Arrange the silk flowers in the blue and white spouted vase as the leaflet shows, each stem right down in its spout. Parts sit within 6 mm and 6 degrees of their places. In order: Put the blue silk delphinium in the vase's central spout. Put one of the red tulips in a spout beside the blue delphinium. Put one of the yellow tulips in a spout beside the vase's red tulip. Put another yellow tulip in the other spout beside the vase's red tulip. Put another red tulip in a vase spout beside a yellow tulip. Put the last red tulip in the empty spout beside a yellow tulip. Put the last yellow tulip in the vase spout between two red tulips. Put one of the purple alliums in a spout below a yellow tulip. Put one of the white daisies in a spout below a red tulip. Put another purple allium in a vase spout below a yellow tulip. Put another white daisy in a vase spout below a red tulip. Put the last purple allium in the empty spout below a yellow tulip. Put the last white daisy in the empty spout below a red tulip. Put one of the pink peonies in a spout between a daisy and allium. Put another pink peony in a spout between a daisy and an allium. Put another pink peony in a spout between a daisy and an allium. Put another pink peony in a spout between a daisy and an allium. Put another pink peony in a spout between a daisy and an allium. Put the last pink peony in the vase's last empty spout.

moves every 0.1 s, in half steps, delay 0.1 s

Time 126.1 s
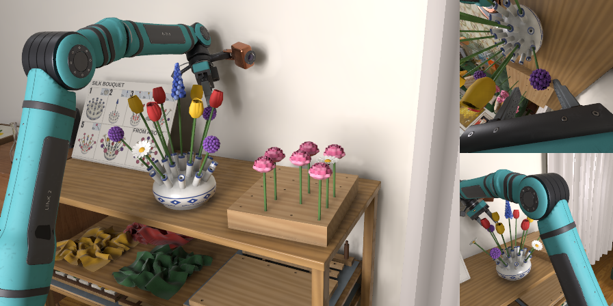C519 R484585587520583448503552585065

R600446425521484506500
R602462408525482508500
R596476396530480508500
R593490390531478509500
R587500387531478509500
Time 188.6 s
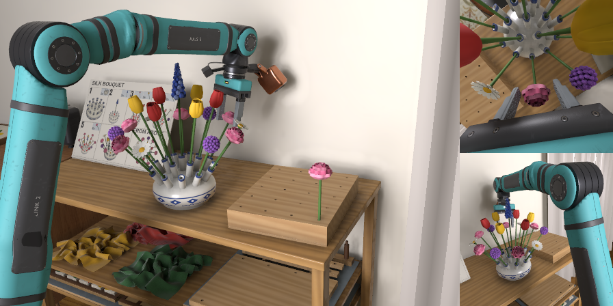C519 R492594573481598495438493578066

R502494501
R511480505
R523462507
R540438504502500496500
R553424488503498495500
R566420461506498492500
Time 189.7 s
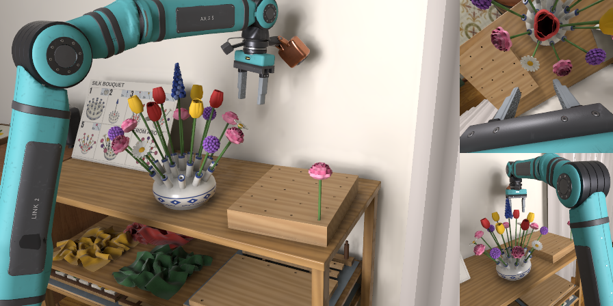C519 R512576556491600501435493575066

R564500367512494481500
R562506366512494481500
R562510366512494479500
R561512365512494479500
R561514365512494479500
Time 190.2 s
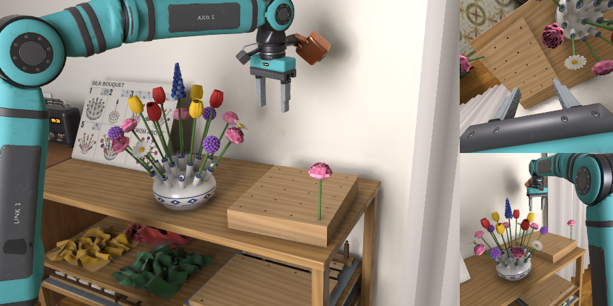C519 R525576530503600509431495572066

R561516365512494481500
R561520365512494481500
R560526367511494483500
R557532368511494483500
R553540375509496487500
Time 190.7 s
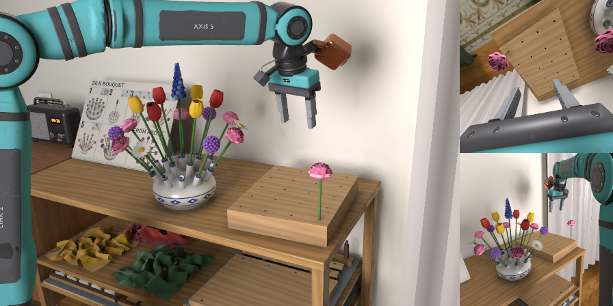C519 R538581501515597518427498569066

R549552388506496487500
R538558410504498491500
R523556440504498493500
R512544466
R504528484
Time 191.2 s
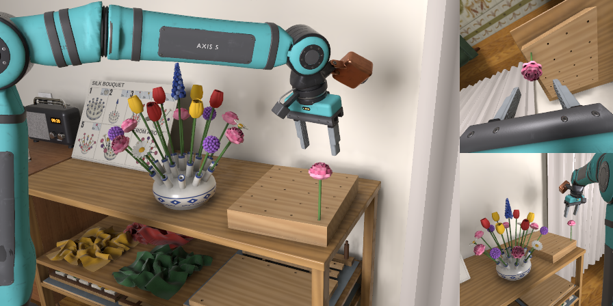C519 R544591487519596522426499567066

hold
hold
hold
R497518501
R497536501
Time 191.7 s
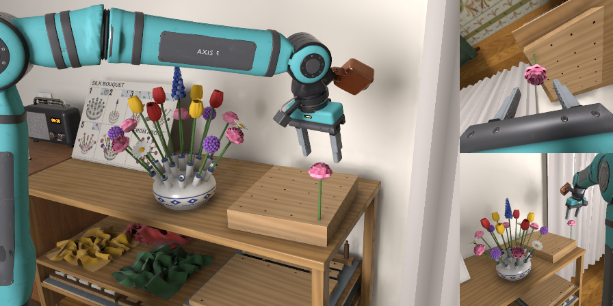C519 R544592486520596522426500567066

R497556501
R498564499
R498558499
R498544499
R498526499
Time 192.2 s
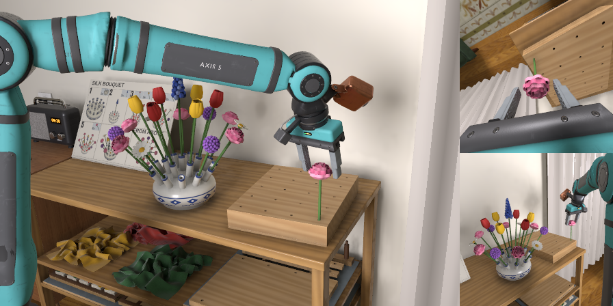C519 R544604487519596522426500567066

hold
hold
hold
hold
R498500499500500500460
R498500499500500500460
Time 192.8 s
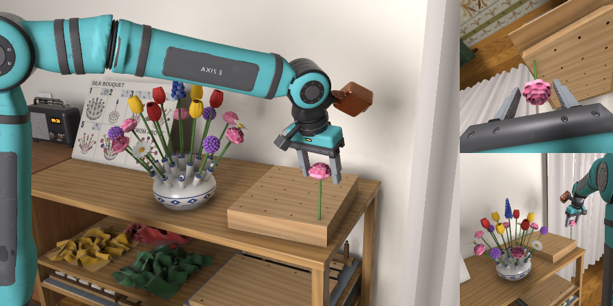C519 R544605487519596522426500567065

R498500499500500500460
R498500499500500500490
R498490499500500500490
R498470499500500500490
R498440499
R496410498501500498500
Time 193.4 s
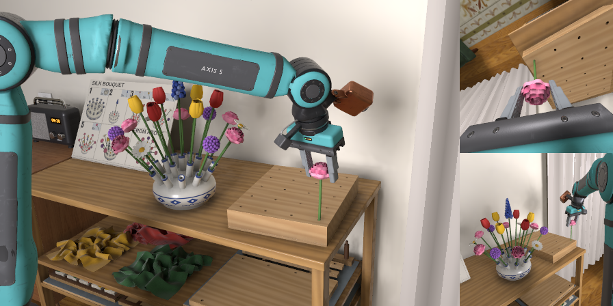C519 R544601487519596521426500567050

R487392500503500499500
R468392502507498499500
R437400505512498499500
R407410507518496500500
R381428510522496500500
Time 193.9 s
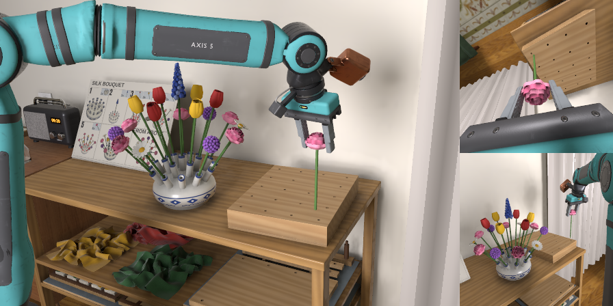C519 R537581487520594526425497567050

R364446513527494500500
R355464513530494499500
R351478513534494499500
R348488514534492499500
R347494516536492500500
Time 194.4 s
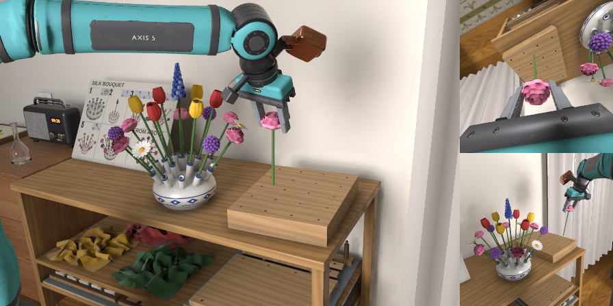C519 R510574491520587545423485562050

R348498518536492500500
R350502524536492500500
R351508531533494501500
R353516541531494500500
R362526548527494500500
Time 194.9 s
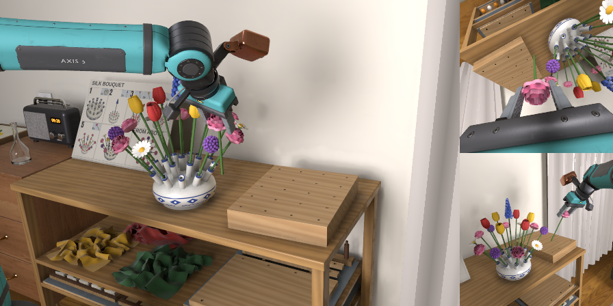C519 R484574495518575563420474554050

R378538553522494500500
R405542551517496502500
R438542543511498501500
R465534530506498501500
hold
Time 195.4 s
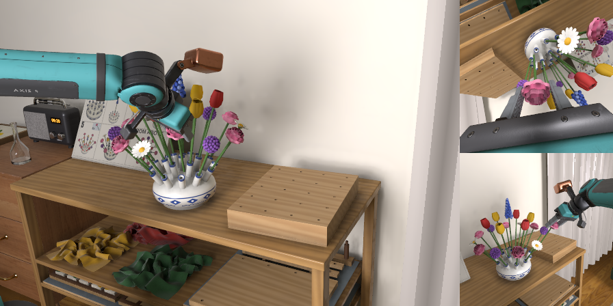C519 R464580505517566573419467548050

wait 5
R499502502
hold
hold
R499508506
R496516512
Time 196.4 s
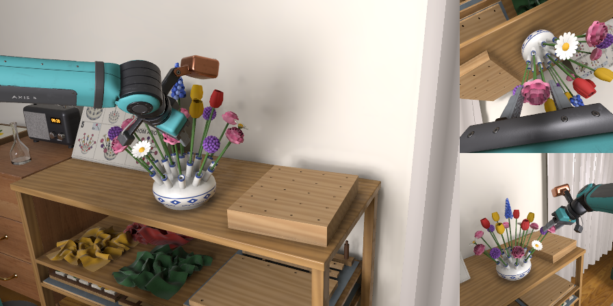C519 R463582506516566574419467547050

R497526519498500499500
R496534522
R497538523
R496540525
R496538525
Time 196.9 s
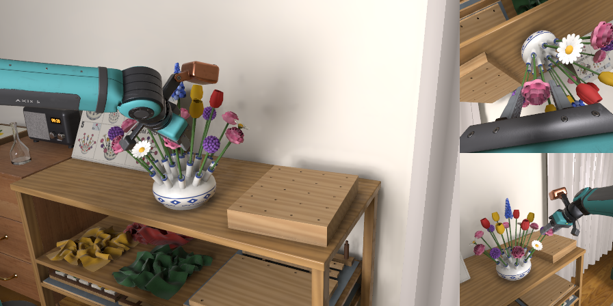C519 R463587510516566573418467548050

R497536523
R497530519
R497524514
R498514508
hold
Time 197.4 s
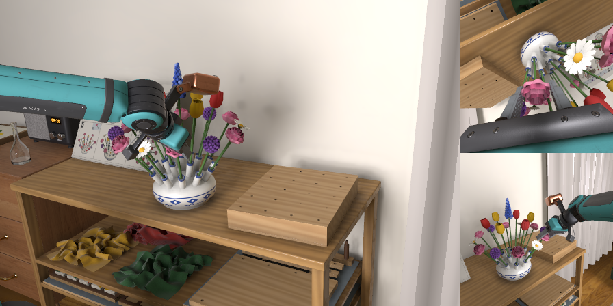C519 R463593514516566573418467548050

hold
R498506504
hold
hold
R499502502
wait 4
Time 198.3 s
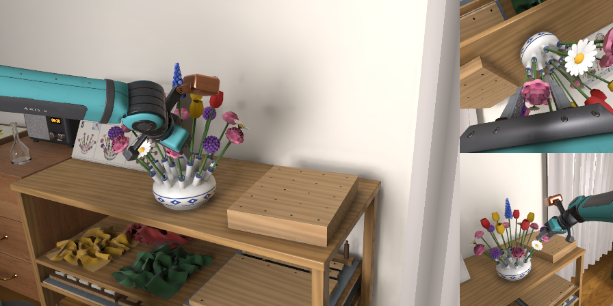C519 R463593514516566573418467548050

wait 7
R497502501500500500516
hold
hold
hold
R500500500
R500488491
R500472482
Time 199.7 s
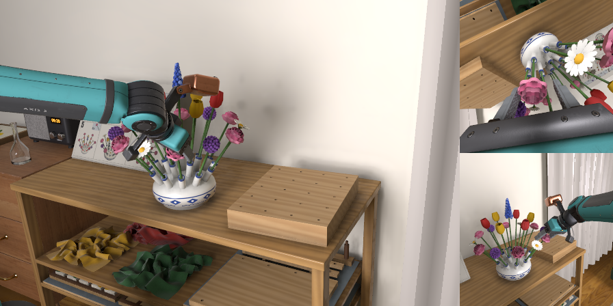C519 R463593514516566573418467548066

R499438470
R500408464
R499388470
R500384482
R498404495
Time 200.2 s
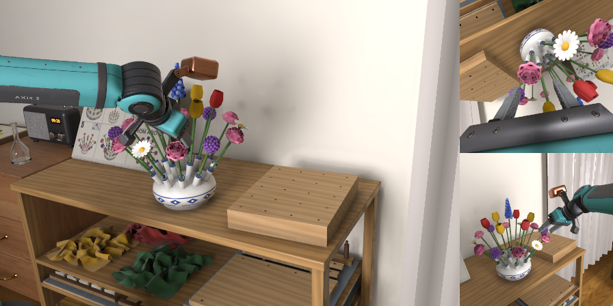C519 R463576508516566573418467548066

R498428499
R497460501
hold
hold
hold
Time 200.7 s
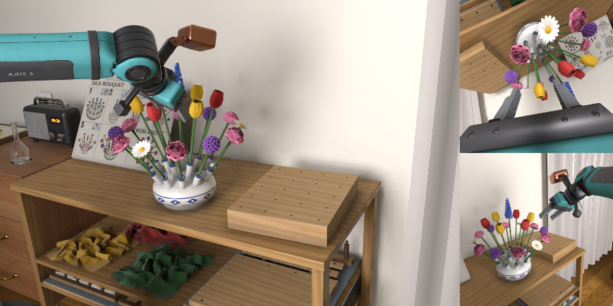C519 R463567508516566573418467548066

hold
hold
hold
hold
hold
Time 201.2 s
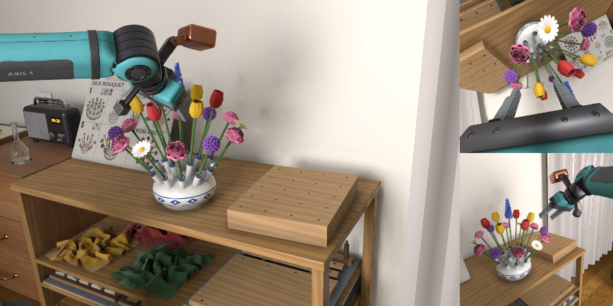C519 R463567508516566573418467548066

hold
hold
hold
hold
hold
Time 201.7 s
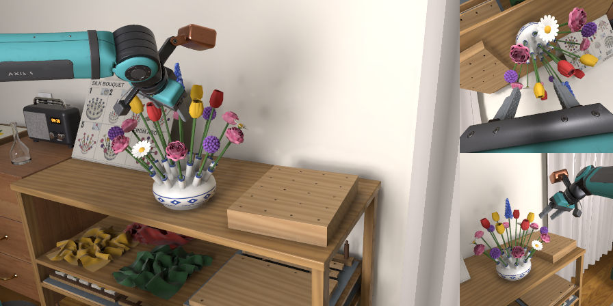C519 R463567508516566573418467548066

done
